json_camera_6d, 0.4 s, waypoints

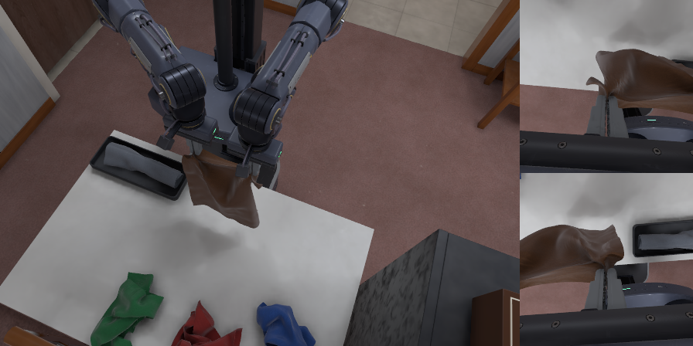R -155 -59 895, -5 47 88, -93 -35 14, 3. L -15 -9 876, -5 47 88, -93 -34 13, 3. Base. Camera 1940, 5 -47 -88
{"right": {"position": [-0.155, -0.059, 0.895], "rotation": [-0.368, 0.812, -0.452, -0.929, -0.345, 0.136], "gripper": 0.003}, "left": {"position": [-0.015, -0.009, 0.876], "rotation": [-0.366, 0.815, -0.449, -0.930, -0.343, 0.134], "gripper": 0.003}, "base": [0.000, 0.000, 0.000]}

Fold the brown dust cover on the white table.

{"right": {"position": [-0.105, -0.071, 0.929], "rotation": [-0.369, 0.812, -0.452, -0.928, -0.346, 0.137], "gripper": 0.000}, "left": {"position": [0.034, -0.021, 0.909], "rotation": [-0.365, 0.815, -0.449, -0.930, -0.343, 0.133], "gripper": 0.001}, "base": [0.000, 0.000, 0.000]}
